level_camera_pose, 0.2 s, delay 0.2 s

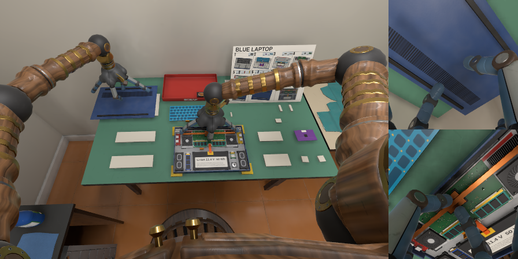R 75 782 466, 0 100 1, 3 1 -100, 12, tips 0 -16 177, 139 0 164, 0 16 177, -136 0 165. L -396 737 689, -1 100 0, 3 0 -100, 54, tips 0 37 179, 146 0 157, 0 -37 178, -146 0 157. Base. Head -10 58. Camera 815, 0 85 52, 100 0 0
R519696367500600501503501400012t500500500i500500500m500500500r500500500 L401684422499600500503500400054t500500500i500500500m500500500r500500500 B500500500 E500500

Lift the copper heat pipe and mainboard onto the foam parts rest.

R519695366500600500503500400000t500507496i496500503m500487494r508500506 L401684422499600500503500400055i500500501
